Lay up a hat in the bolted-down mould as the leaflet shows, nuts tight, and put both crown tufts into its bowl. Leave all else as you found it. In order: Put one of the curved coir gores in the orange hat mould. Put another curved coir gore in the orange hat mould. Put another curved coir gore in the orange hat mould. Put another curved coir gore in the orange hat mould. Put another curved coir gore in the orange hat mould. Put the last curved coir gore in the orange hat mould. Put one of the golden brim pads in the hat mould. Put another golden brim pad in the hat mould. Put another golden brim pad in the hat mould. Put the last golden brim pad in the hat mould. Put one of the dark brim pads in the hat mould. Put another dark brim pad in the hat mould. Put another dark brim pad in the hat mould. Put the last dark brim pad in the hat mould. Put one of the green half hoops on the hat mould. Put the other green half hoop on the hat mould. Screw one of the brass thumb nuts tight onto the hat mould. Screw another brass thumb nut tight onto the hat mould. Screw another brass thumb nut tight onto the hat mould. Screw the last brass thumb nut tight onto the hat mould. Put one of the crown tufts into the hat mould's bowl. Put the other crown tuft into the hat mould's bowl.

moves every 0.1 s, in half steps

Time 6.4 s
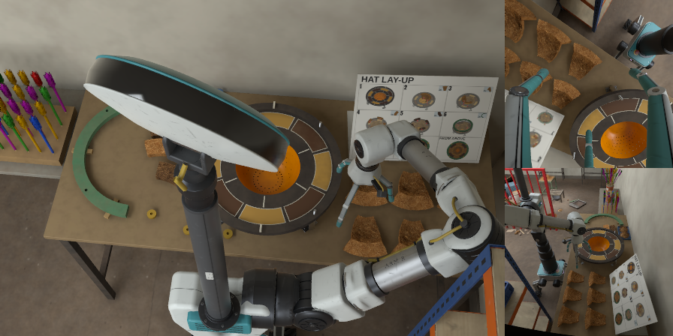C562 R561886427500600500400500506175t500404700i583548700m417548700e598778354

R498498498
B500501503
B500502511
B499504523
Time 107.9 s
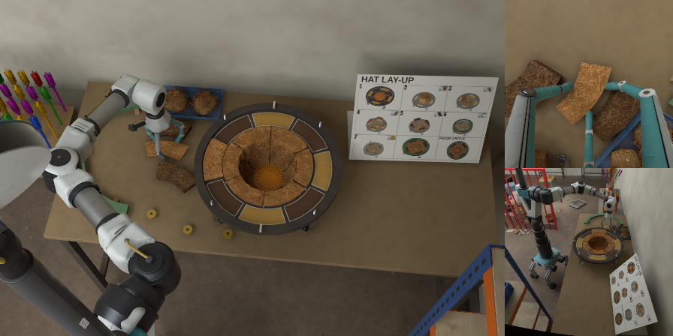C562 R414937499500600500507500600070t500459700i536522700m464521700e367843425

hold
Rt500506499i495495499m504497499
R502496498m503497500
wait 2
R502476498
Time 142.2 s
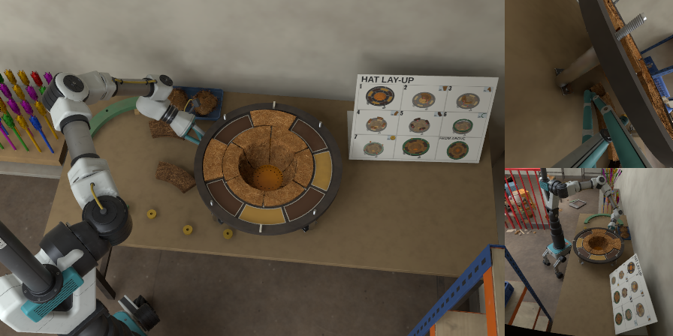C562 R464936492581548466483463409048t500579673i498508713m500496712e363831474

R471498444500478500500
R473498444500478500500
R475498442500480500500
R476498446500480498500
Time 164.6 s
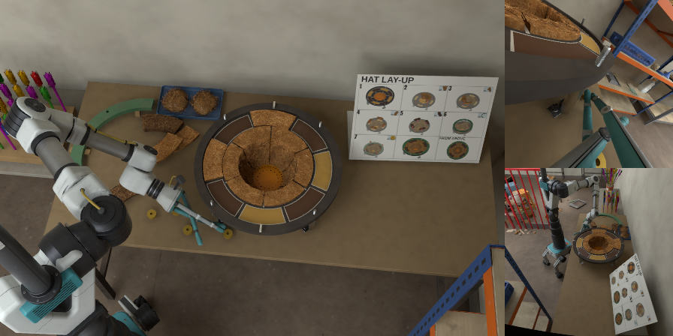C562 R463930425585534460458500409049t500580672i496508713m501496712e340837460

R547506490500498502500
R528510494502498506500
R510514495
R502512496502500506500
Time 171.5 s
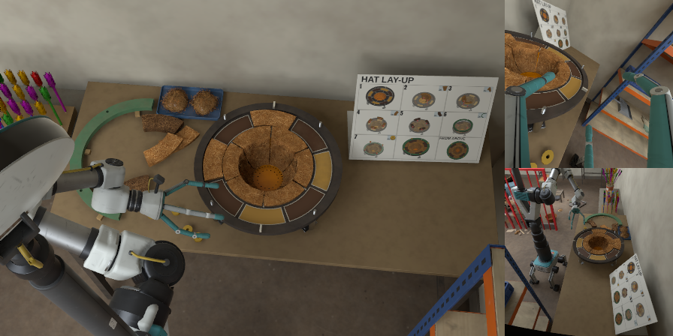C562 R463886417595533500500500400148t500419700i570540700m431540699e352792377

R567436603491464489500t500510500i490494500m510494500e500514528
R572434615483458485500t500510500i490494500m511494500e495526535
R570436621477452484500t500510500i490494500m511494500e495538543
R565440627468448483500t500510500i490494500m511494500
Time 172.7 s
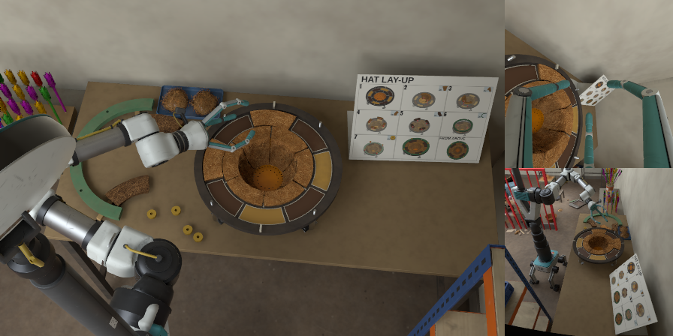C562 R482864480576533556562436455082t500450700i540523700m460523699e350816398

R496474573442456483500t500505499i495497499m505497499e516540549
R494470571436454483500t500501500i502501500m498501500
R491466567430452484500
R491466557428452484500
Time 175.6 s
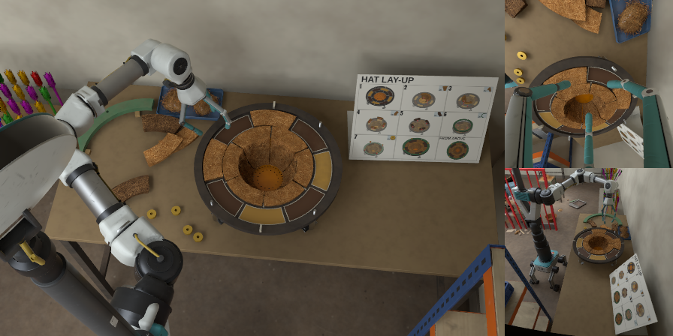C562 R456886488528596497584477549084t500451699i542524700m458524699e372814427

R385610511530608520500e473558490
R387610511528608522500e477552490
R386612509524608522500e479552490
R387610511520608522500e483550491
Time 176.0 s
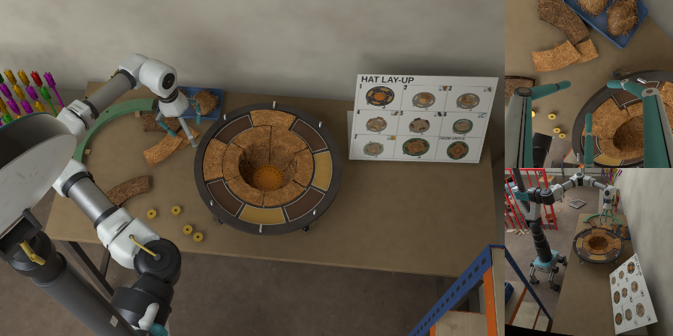C562 R436906490515599498598485485084t500451699i542524700m458524699e366824424

R390604509516604521500e485546491
R400596508512596521500e489540493
R420576507507578517500e494532497
R442556505505558514500e498524500
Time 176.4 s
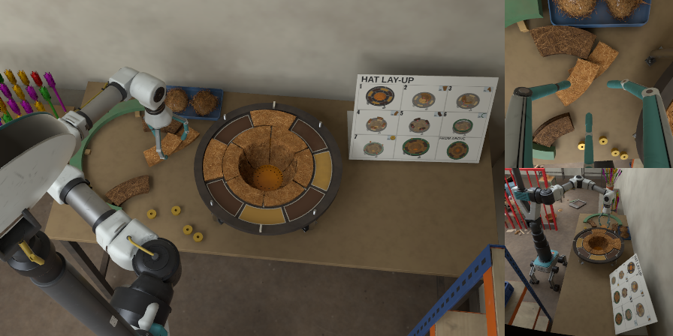C562 R418922492503600499577497437084t500451699i542524700m458524699e363830421

R464534503503538508500
R480518500502522506500
R490508499
R498500498500504502500
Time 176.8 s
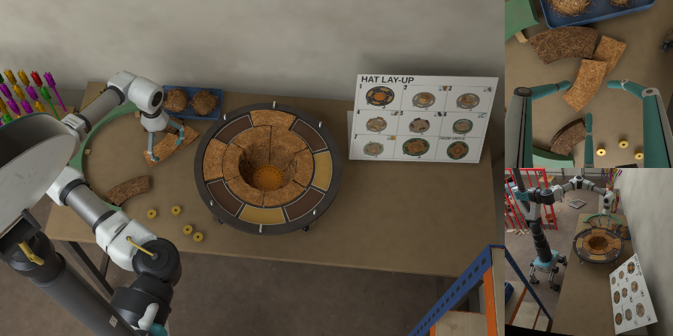C562 R414926493500600500568500427084t500451699i542524700m458524699e362832421

R500498498500502500500
hold
hold
hold
R504514498500498500500
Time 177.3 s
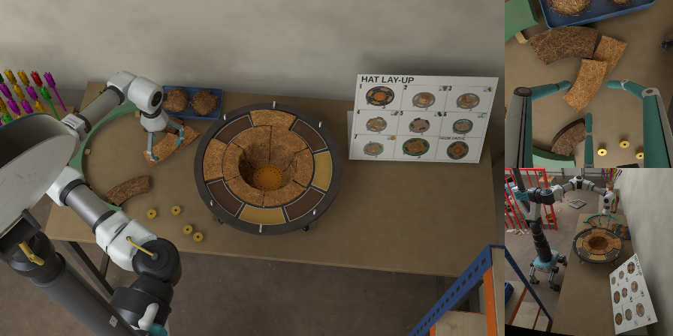C562 R414926493500600500568500426084t500451699i542524700m458524699e362832421

R504532498
R504540498500496500500
R502536498
R502528496
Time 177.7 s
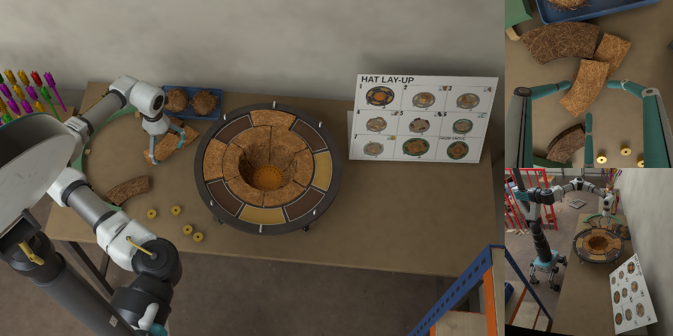C562 R414932493500600500569500428084t500451699i542524700m458524699e363836422

R502524496
R500516496
R500508498
hold
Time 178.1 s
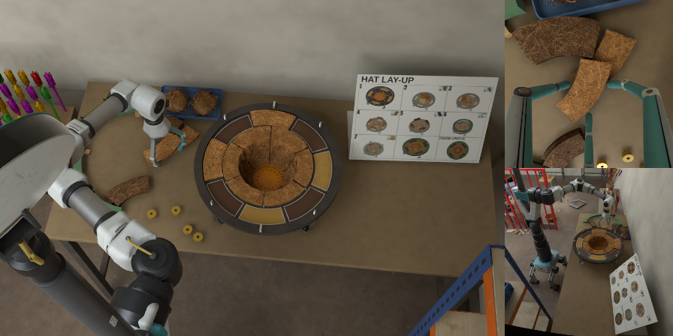C562 R414935493500600500569500428084t500451699i542524700m458524699e363838422

Rt500503500i498499500m502499500
Rt500508500i493496500m507496500
Rt500512500i490494500m510494500
Rt500512500i490494500m510494500
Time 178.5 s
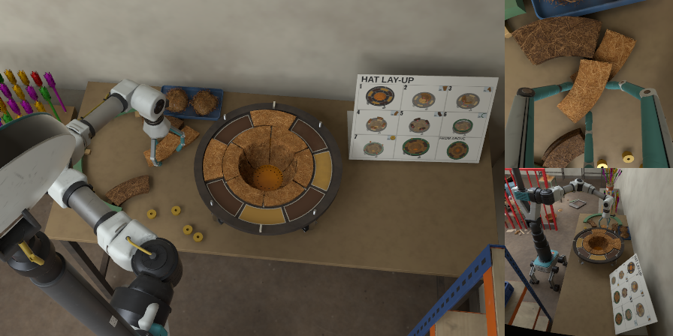C562 R414935493500600500569500428072t500458700i537522700m463522700e363838422

Rt500501500i499499500m502498500
Rt500503499i496497499m504496499
hold
Rt500506499i496496499m505495499
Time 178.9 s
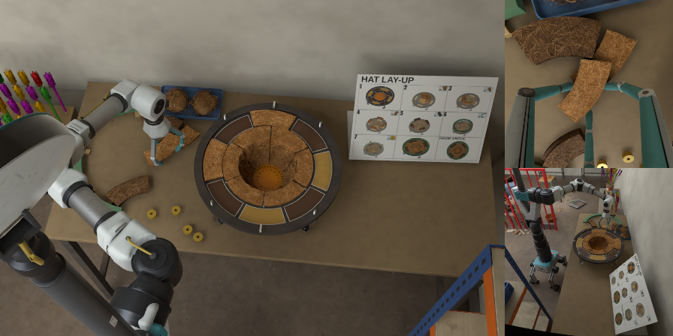C562 R414935493500600500569500428069t500458699i534521699m465521700e363838422

hold
hold
R502474496
R504452496502502500500e502474502
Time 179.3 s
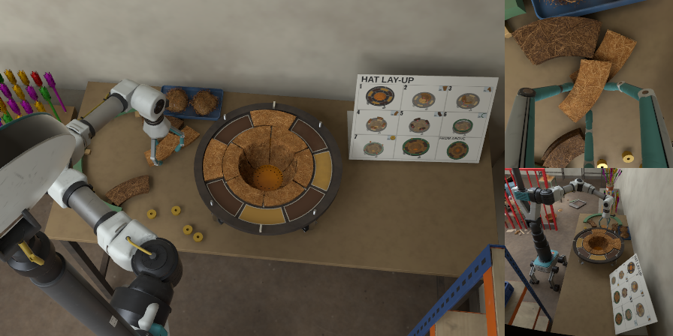C562 R415935493500600500569500428067t500459699i534520699m466520699e363838422

R511432487502506500500
R522422476500510500500
R541406461500516500500
R556390449500522500500
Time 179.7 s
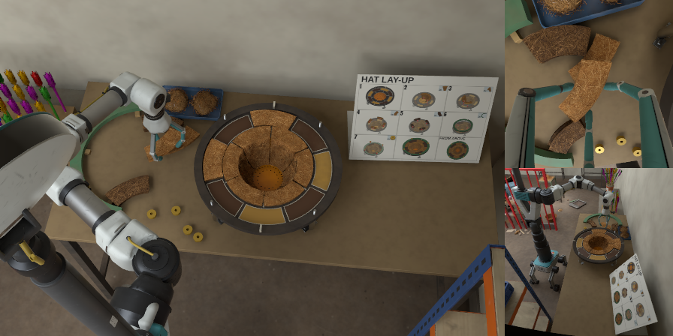C562 R418922490500600501565500424066t500460699i534520699m466520699e362830420

R569378436500528502500e508436499
R577376430498530502500e514432503
R586384421498534500500e519438507
R595400412498534500500e521448512
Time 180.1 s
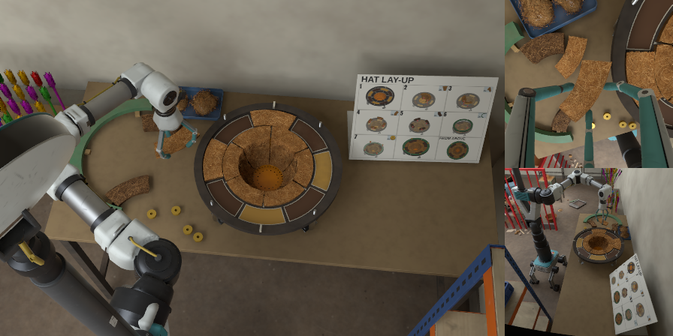C562 R430902479500600501551501414065t500460699i533519699m466520699e363818419

R606424403498536500500e530462522
R614446396498536500500m503495500e537470531
R620474392498536500500e546482542
R619494390500536500500e559494553
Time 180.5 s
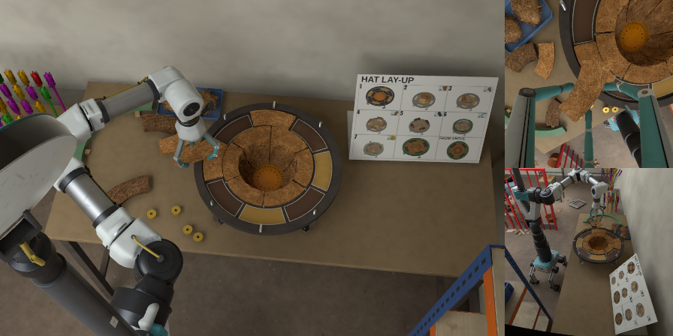C562 R449892462499600501532501405065t500460699i533519699m466519700e369811423

R619512390500534500500e569502563
R621524390498532500500e582502570
R622532392498532500500
R620536392498530498500
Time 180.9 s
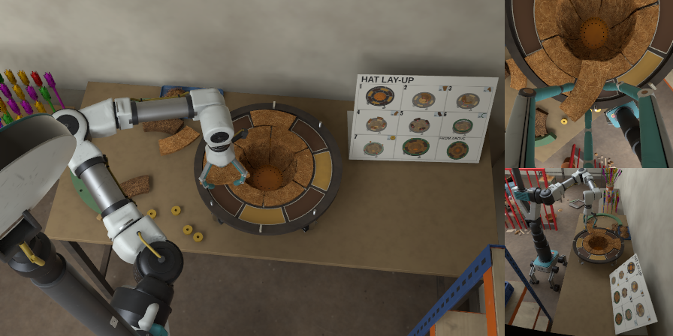C562 R470895444499600501513501401064t500461699i533519699m466518700e382810434

R616534394500530498500
R608532399500528498500
R589526414500524500500i499498500m503498499
R571520434498518500500
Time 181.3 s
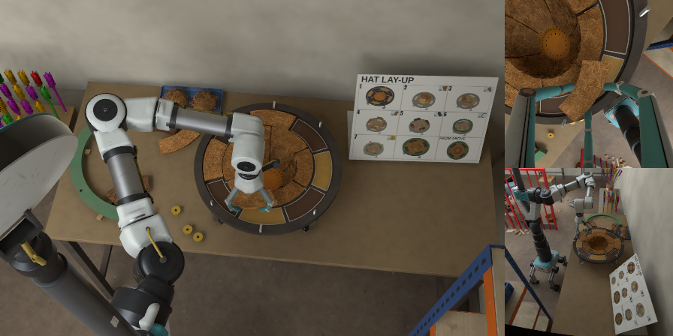C562 R489901428499600501496501400064t500461699i533518699m466518700e403813446

R545512456498512500500
R526506474
R513500485500504498500
hold
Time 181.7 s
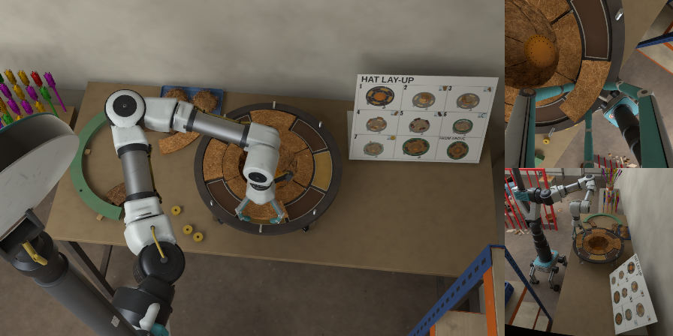C562 R495903422499600500490500400064t500461699i533518699m467519699e412814449

R504498496
Rt500506500i497498500m505496499
hold
hold
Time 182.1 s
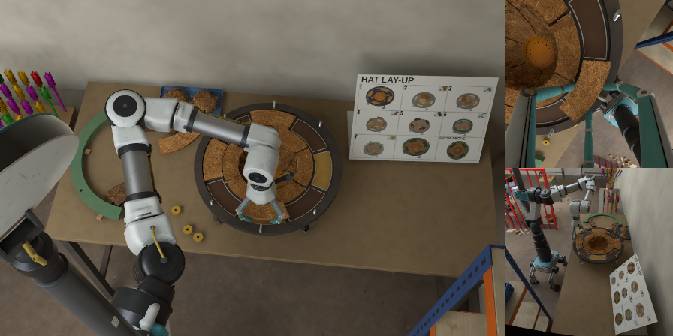C562 R495903422500600500490500401063t500462700i533518700m467519699e412815449

R498512498
R496524500
R496530500
R498526498
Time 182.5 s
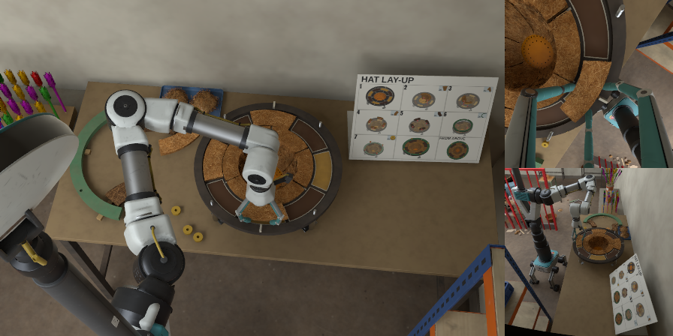C562 R494906423500600500490500401062t500463700i533518700m467519699e412815449

R500522498
R502518498t500503499i498499499m504497499
Rt500501500i499500500m501499500
R500506498t500499500i501501501m499501500
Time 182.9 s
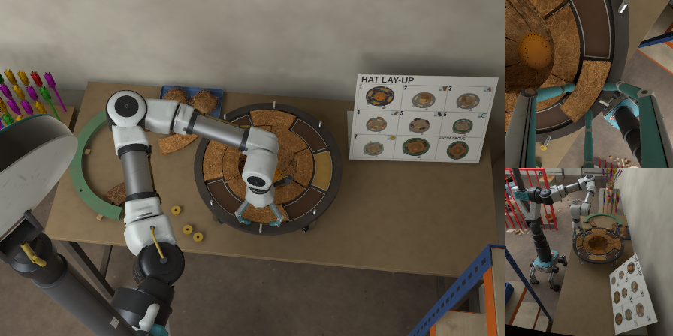C562 R494909423500600500490500401062t500462699i532518699m467518698e412815449

R500502498t500499500i502501501
R500500498t500498500i503502501m498502501
Rt500498500i504502501m497502501
Rt500494500i507504501m493504501
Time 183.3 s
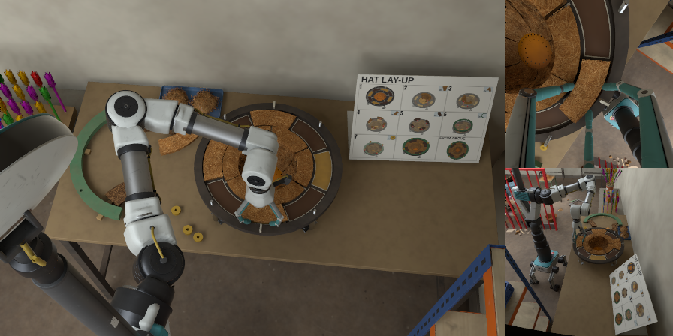C562 R494909423500600500490500401065t500460700i533518699m467519699e412815449

Rt500494500i510506501m490505501
Ri510507501m489506501
Ri509506501m491505501
hold
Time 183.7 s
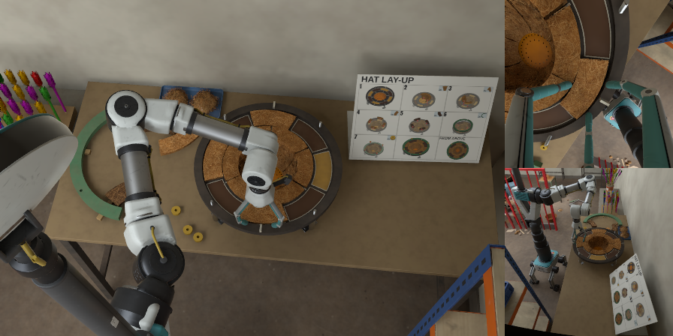C562 R494909423500600500490500401081t500454700i540523699m459524699e412815449

R498488498t500498500i507504500m494504500
R494466498
R471448508500496500500i502501500m499500500
R436440521500492500500i496498500m504498500
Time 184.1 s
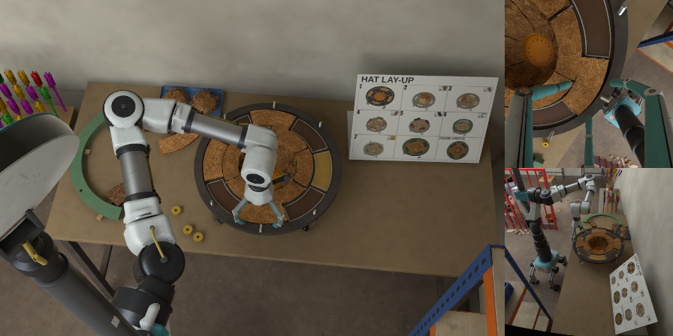C562 R493905423500600500490500401091t500452700i547527699m453527699e409814448

R399444540500486500500i495497500m505497500
R374448556502482500500
R365456571500480500500
R366466585500480502500
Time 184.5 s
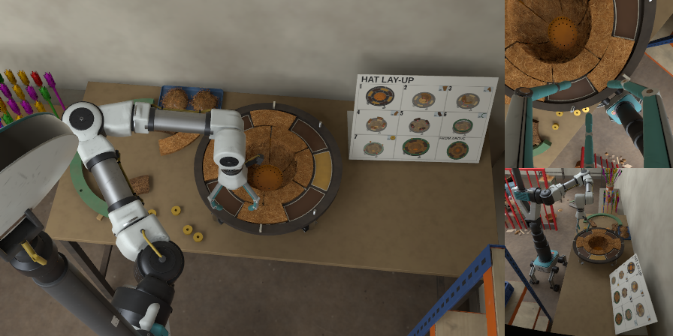C562 R473896432501600500499500400084t500452700i542524699m458524700e384812436

R373476597500480502500
R378484606500480502500e409508423
R383492614500480502500e431512437
R385502618500478502500e450514454
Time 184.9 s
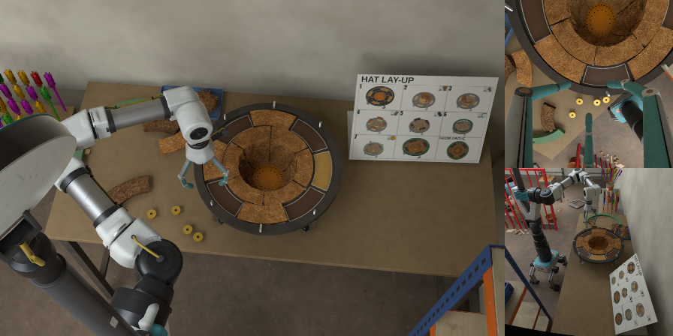C562 R452893450500600500511500401083t500452700i542524699m458524700e367813422

R393518621502478502500
R402534624502478502500
R414554623502478502500
R428576620502478502500
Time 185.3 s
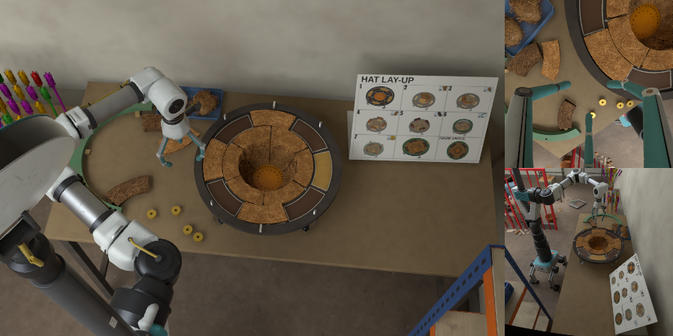C562 R434898471500600499524499403083t500452700i542524699m458524700e362818418

R441596613502478502500e519558535
R454610606502480502500e527564542
R466610595502482502500e534564543
R474598580504484502500e533562539
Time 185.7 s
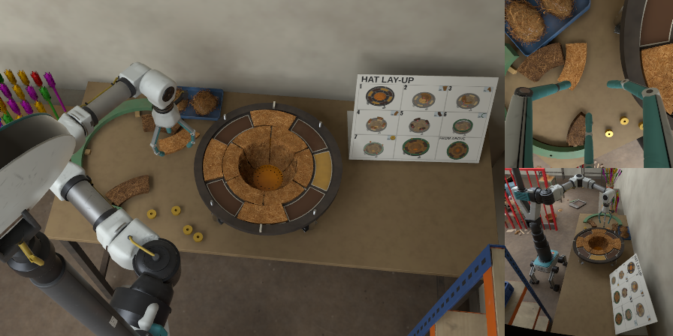C562 R424916490500600499536499407083t500452700i542524699m458524700e365829424

R483576562504488500500e531550534
R489550539504492500500e522538522
R494528521
R497510508502498502500
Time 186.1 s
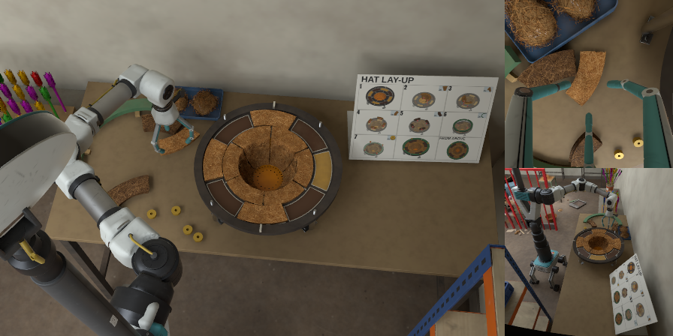C562 R422927499500600500541500409083t500452700i542524699m458524700e369835427

hold
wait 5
R502496498
hold
hold
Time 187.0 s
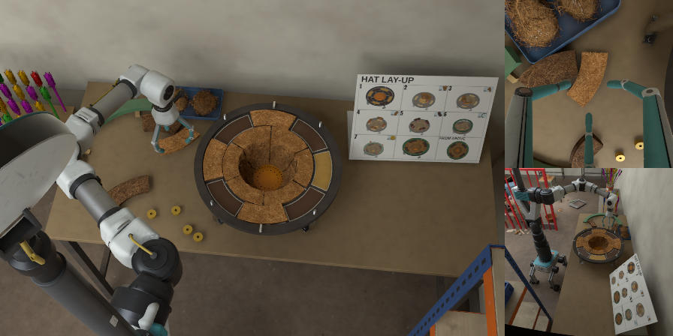C562 R421927500499600500542501409083t500452700i542524699m458524700e369835428

R502514496500498498500
R502532496
R500542496
R500538498
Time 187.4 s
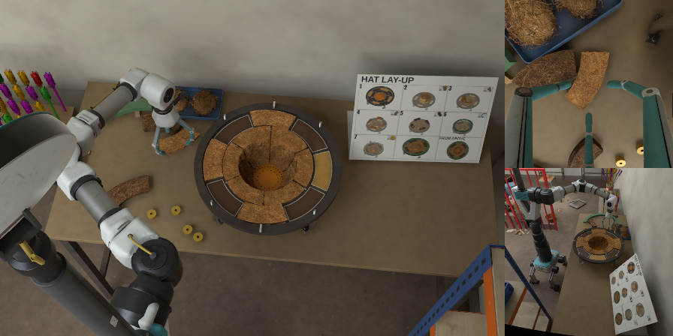C562 R421932499500600500543500410083t500452700i542524699m458524700e369838428

R500532496
R502524496
R502516498
R502506498
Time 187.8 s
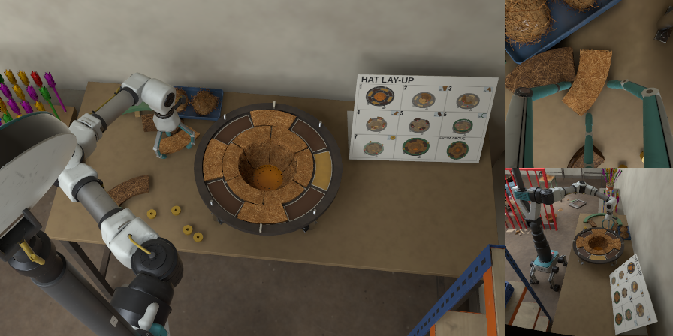C562 R421937499500600500542500409083t500452700i542524699m458524700e370841428

hold
Rt500503500i498499500m502499500
Rt500508500i493496500m507496500
Rt500512500i490494500m510494500
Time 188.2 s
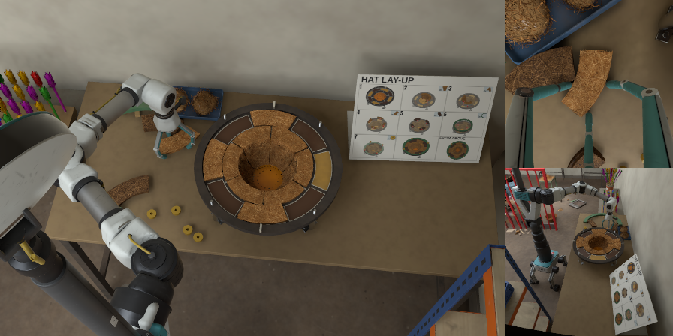C562 R421937499500600500542500409077t500456700i539523700m461523700e370841428

Rt500512500i490494500m510494500
Rt500502499i498498499m502498499
Rt500503499i495496499m504496499
hold
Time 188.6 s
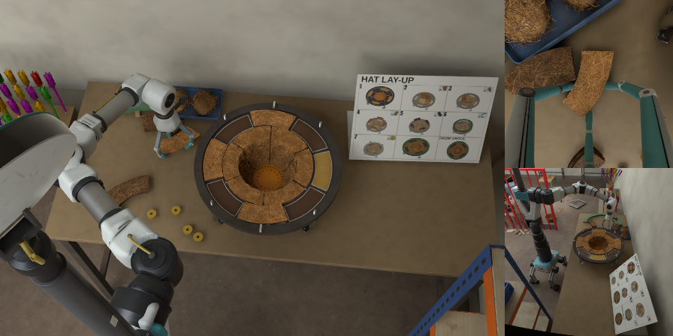C562 R421937499500600500542500409070t500459699i535521699m464521699e370841428

Rt500504499i496497499
Rm503498499
hold
hold
R502476496500498500500
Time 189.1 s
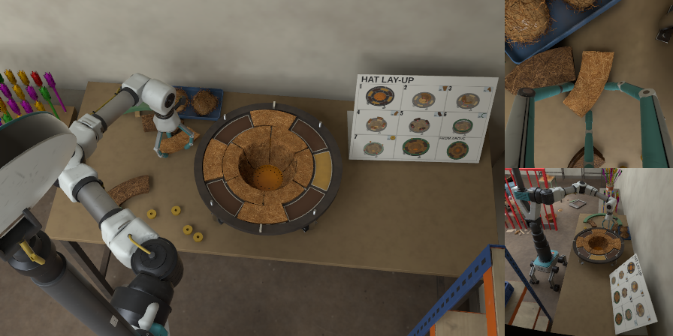C562 R421937499500600500542500409068t500459699i535521699m465520699e370841428

R500454496
R500430496500496500500i498497500m502498500e500466502
R502416498500494500500e502456504
R502392498500486500500e502444502
